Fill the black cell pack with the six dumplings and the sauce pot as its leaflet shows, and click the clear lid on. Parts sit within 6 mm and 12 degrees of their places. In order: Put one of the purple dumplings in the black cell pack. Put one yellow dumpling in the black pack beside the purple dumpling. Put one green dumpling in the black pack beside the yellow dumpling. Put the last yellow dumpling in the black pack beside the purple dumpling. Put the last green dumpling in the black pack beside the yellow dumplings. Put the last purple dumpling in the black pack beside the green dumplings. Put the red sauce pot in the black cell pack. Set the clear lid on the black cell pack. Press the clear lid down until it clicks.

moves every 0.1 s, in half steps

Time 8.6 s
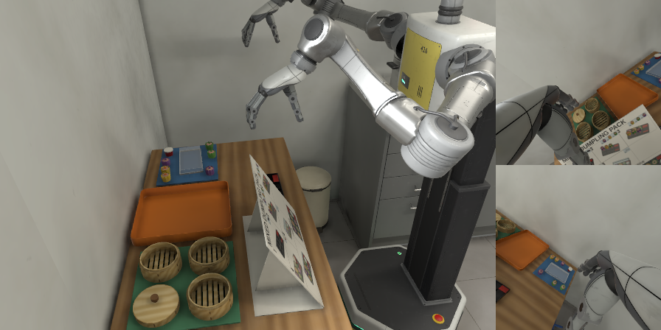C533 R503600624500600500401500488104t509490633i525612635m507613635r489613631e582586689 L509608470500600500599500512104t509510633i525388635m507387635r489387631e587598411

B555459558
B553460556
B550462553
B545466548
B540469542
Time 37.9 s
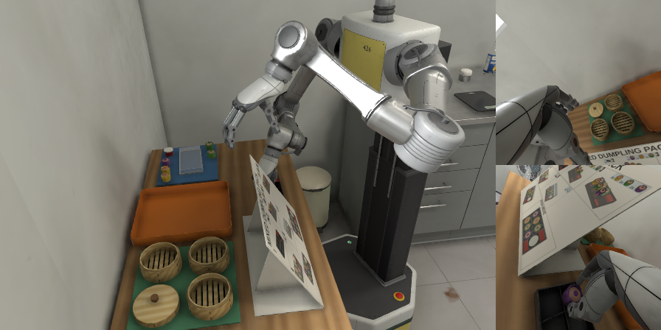C533 R503716533499600499437498423023t514524634i516577635m507548568r489547560e531678641 L495608453500600500592500538104t509510633i525388635m507387635r489387631e585598418

R481424512t500499500m500499506r500498505e458476501
R457424524500502500500i500501500m500498508r500497507e451468511
R432442537500504500500m500499508r500498507e451462524
R413464549500506500500m500500506r500499506
R404478554500506500500m500500502
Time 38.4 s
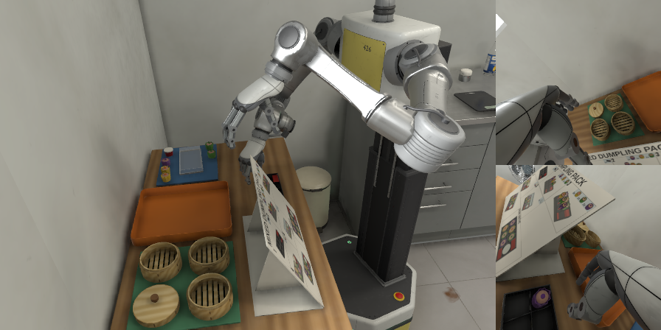C533 R490700540499600499435498424023t514523634i516578635m507546578r489543569e520670646 L495608452500600500592500538104t509510633i525388635m507387635r489387631e585598418

R402490555500506500500m500501502
R401494553500506500500
R401498553500506500500
R402498555501506502500
R402498555499506503500
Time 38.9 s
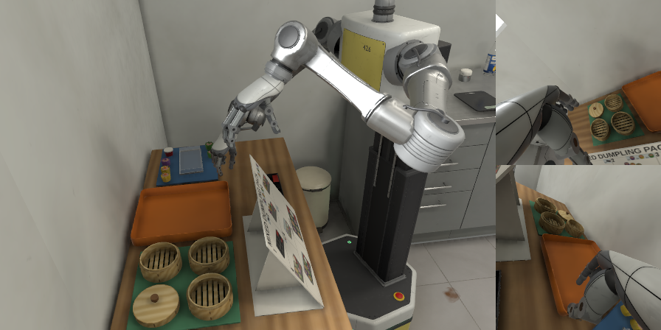C533 R463699554499600499431499428023t514523634i516578635m507547580r489543571e513660655 L495608453500600500592500538104t509510633i525388635m507387635r489387631e585598418

R403498552499506503500
R403498552500506500500
R404496554500506500500
R403496552499506503500e470462505
R403498552499506503500
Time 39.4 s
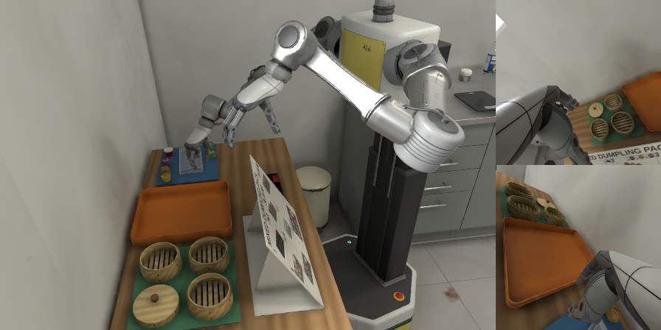C533 R437699568499600499427498431023t514523634i516578635m507547580r489543571e506650659 L495608453500600500592500538104t509510633i525388635m507387635r489387631e585598418

R404498554501506502500
R404498554501508502500
R403500552
R403504552501506502500
R408512548501506502500
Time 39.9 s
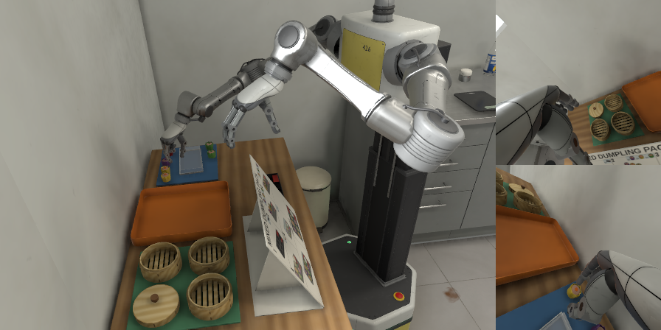C533 R411700582499600499424499435023t514523634i516578635m507547580r489543571e498642656 L495608453500600500592500538104t509510633i525388635m507387635r489387631e585597418

R416526546501506502500
R438534535
R466536519501502502500
R489528506
R501516502
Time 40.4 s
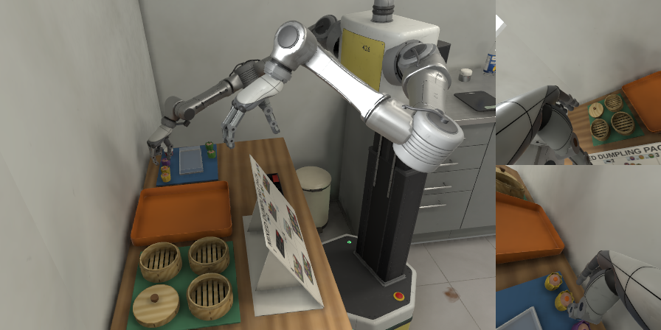C533 R396708590499600498422498437023t514523634i516578635m507547580r489543571e493640646 L495608453500600500592500538104t509510633i525388635m507387635r489387631e585597418

hold
hold
hold
hold
hold
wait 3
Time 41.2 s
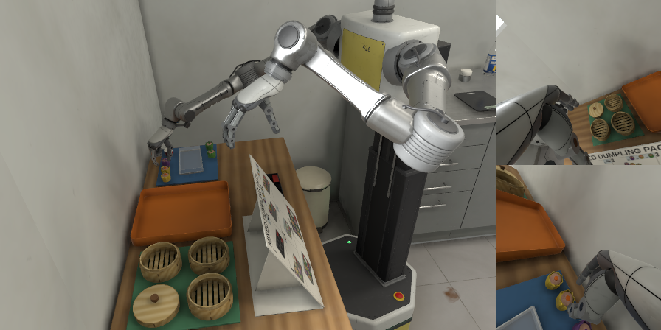C533 R396709589498600499422498437023t514523634i516578635m507547580r489543571e493641646 L495608453500600500592500538104t509510633i525388635m507387635r489387631e585597418

hold
R504496499
hold
R504498501
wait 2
R504510501t500497500i500503500
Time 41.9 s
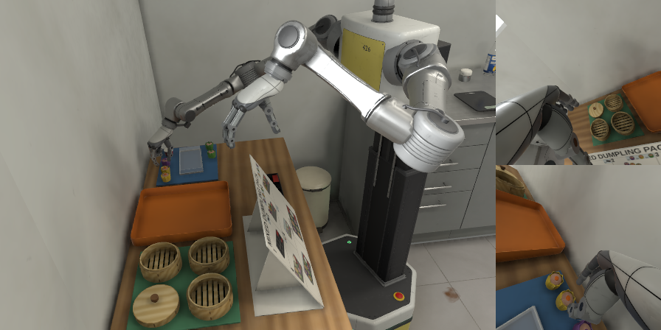C533 R397709589498600499422498437024t514523634i516579635m507547580r489543571e494641646 L495608453500600500592500538104t509510633i525388635m507387635r489387631e585597418

R506526500
R506534498
R502530499
R504524499
R503516501
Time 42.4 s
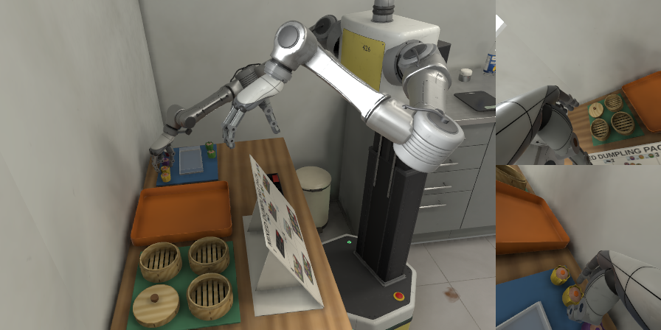C533 R397717589499600499422498437028t514520634i516581635m507547580r489543571e494644642 L495608453500600500592500538104t509510633i525388635m507387635r489387631e585597418

hold
R504500501
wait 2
Rt500502500i500499500
Rt501505500i500495500
hold
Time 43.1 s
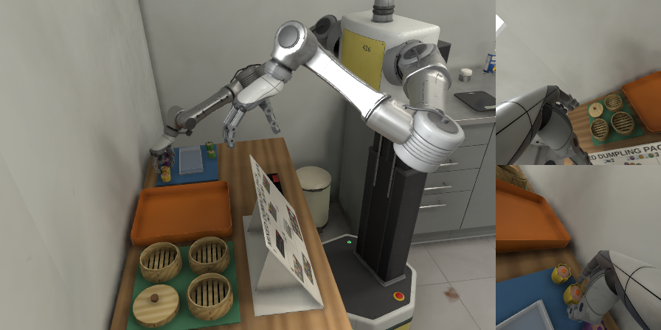C533 R397718589499600499422498437025t514523634i516580635m507547580r489543571e494644642 L495608453500600500592500538104t509510633i525388635m507387635r489387631e585597418

Rt501504500i500495500
Rt501504500i500495500
Rt500499500i500495500
Rt500502499i500497499
Rt501507498i501493498m500500498r500501498
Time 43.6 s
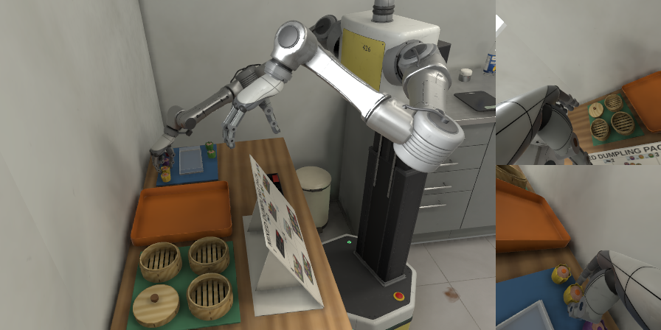C533 R397718589498600499422498437020t514525634i516575635m507547580r489543571e494644642 L495608453500600500592500538104t509510633i525388635m507387635r489387631e585597418

Rt501513498i501491498m500500496r500500497
Rt501512498r500500497
R503494501t501511498i501490498m500500497r500500497
R503476501t500510498i501489497m500500497r500500497
R506452498t500510498m500500497r500500497
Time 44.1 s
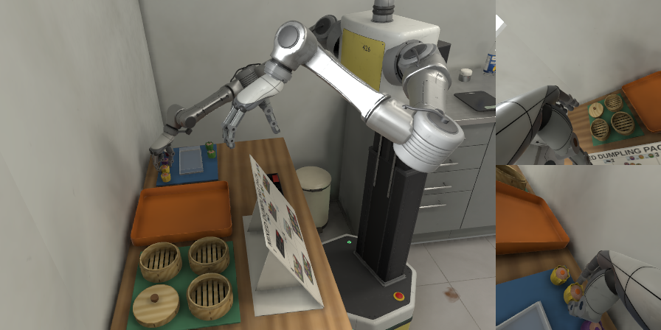C533 R397715589498600499422498437018t515527634i517575635m507547574r489543566e494644642 L495608453500600500592500538104t509510633i525388635m507387635r489387631e585597418

R521430493t500510498m500500497r500501497
R541420485500498500500t500511498m500500497r500501497
R569432474499494498500t500511498m500500497r500501497
R593456464499492498500t500511498i501490498m500500497r500501498
R606478456499492498500t500511497m500501497e528512541
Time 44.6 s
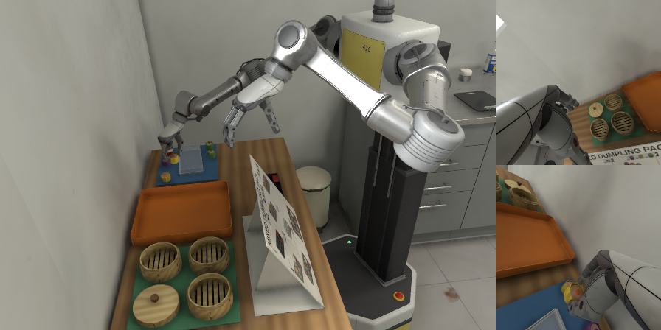C533 R413700583498600499424498434019t515526634i516575635m507548569r489545561e499642656 L495608453500600500592500538104t509510633i525388635m507387635r489387631e585597418

R609490453499490498500t500511497r500502499
R609496454499490498500t500511498
R609498454499490498500t500510498
R611500454499490498500t500510498
R611500452499490498500t500511498
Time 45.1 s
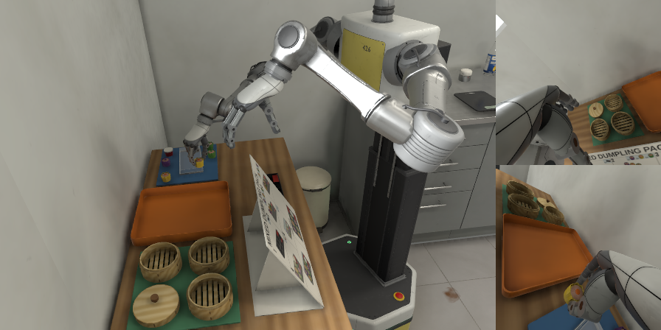C533 R441699571498600499430498429019t515527634i516575635m507548568r489547560e507648663 L495608453500600500592500538104t509510633i525388635m507387635r489387631e585598418

R611500452499490498500t500511498
R611500454499490498500t500511498
R609500454499492498500t500510498
R609500454499492498500t500510498i502489498
R609500454501490497500t500511498
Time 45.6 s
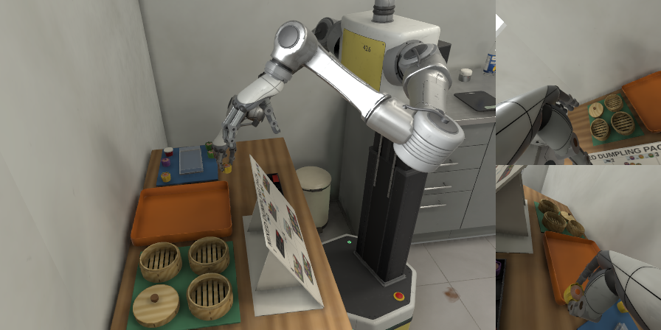C533 R469699558498600498436498423019t515527634i517575635m507548568r489547560e515658662 L495608453500600500592500538104t509510633i525388635m507387635r489387631e585598418

R609500454501490497500t500511498
R607504455499490498500t500511498
R606510456500490500500t500511498
R600520457500492500500t500511498
R589530463500494500500t500511498
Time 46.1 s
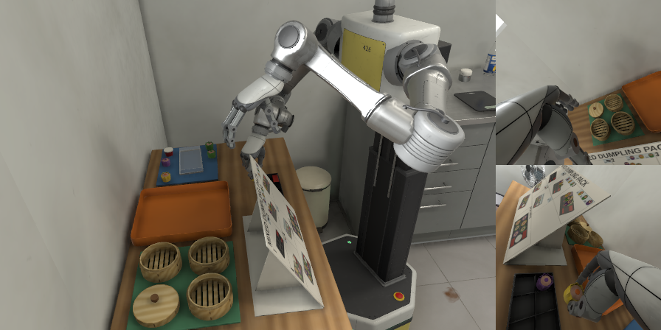C533 R496702546498600498442498419019t515526634i517575635m507548568r489547560e523669654 L495608453500600500592500538104t509510633i525388635m507387635r489387631e585598418

R562536476t500511498e527526479
R530536490499498498500t500511497e518512492
R510524499t500511497
R503510501t500511498
R503502501500500500500t500511498
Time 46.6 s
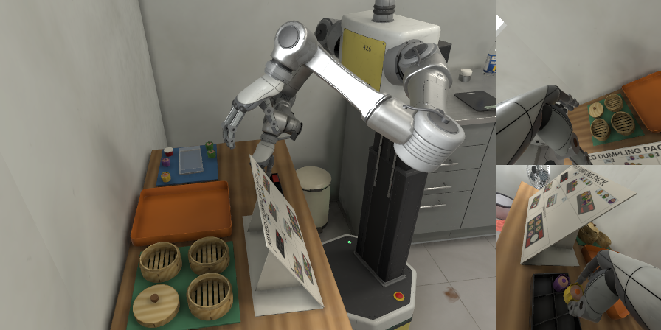C533 R502709544499600498443498418019t515526634i517575635m507548568r489547560e529673652 L495608453500600500592500538104t509510633i525388635m507387635r489387631e585597418

Rt500511498
Rt500511498
Rt500511498
Rt500511498
Rt500511497
Rt500511497
Rt500511498
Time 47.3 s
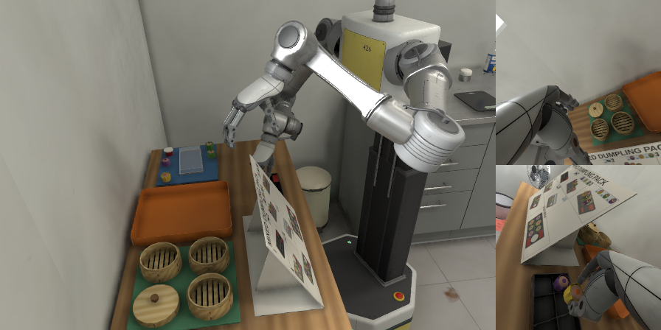C533 R502709544499600498443498418019t515527634i517575635m507548568r489547560e529673652 L495608453500600500592500538104t509510633i525388635m507387635r489387631e585597418

Rt500511498
Rt500511498
R501500504t500511498
R499500504t500511498
Rt500511498
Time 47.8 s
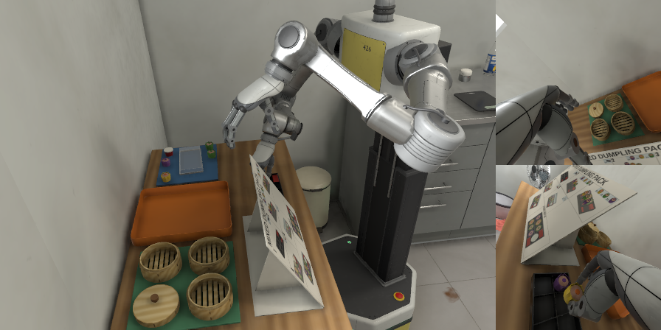C533 R502709544499600499443498418019t515526634i517575635m507548568r489547560e529673652 L495608453500600500592500538104t509510633i525388635m507387635r489387631e585597418

Rt500511497i501490498
Rt500511497
Rt500511498
R501508502t500510498
R501526504t500510498
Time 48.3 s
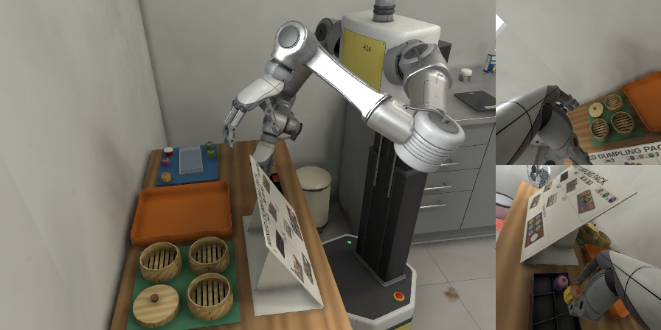C533 R502709544499600499443498418019t515527634i517575635m507548568r489547560e529673652 L495608453500600500592500538104t509510633i525388635m507387635r489387631e585597418

R503536503t500511498
R503534501t500511498
R501528502t500511498
R501524502t500511498
R503516501t500511497
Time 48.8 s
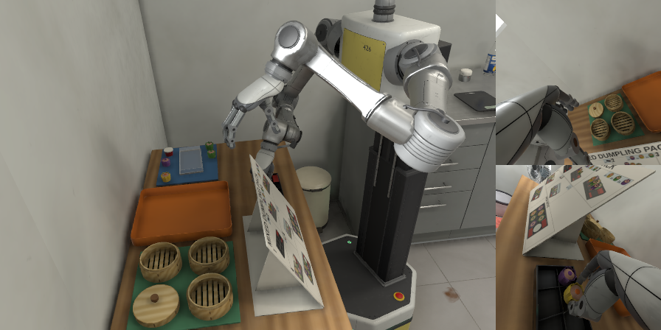C533 R502718544499600499443498418019t515527634i517575635m507548568r489547560e532675652 L495608453500600500592500538104t509510633i525388635m507387635r489387631e585597418

R503506501t500511497
Rt500510497
Rt500510498
Rt500510498
Rt500505499i500495499
Rt500501500i500501500
